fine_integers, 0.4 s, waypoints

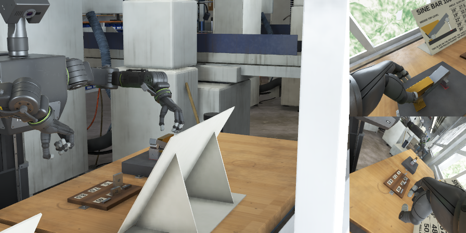R 453 -219 176, -1 5 -100, -10 99 5, 11, tips 15 22 91, 14 56 91, 6 36 62, -8 33 55, -18 33 50. L 368 382 129, 3 -36 -93, -100 -8 -1, 34, tips 13 -16 105, 17 -63 106, 3 -62 105, -10 -63 102, -23 -65 92. Base. Camera 1404 -1067 525, -56 81 -19, 82 57 -1
45337,-21899,17591,1518,-31314,-860,1103,1451,2247,9083,1439,5615,9147,557,3605,6210,-840,3347,5521,-1816,3319,4964,36796,38232,12865,21050,-19476,4012,3383,1301,-1622,10452,1737,-6280,10552,282,-6248,10522,-1047,-6265,10190,-2271,-6452,9195,0,0,0

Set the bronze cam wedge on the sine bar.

45345,-21910,17594,1520,-31395,-940,1157,1457,2251,9090,1440,5618,9143,557,3608,6222,-848,3353,5360,-1782,3323,4890,36898,37642,19652,20999,-20631,2851,3468,1291,-1633,10452,1830,-6228,10551,286,-6253,10519,-1043,-6270,10187,-2276,-6400,9193,8,-11,0
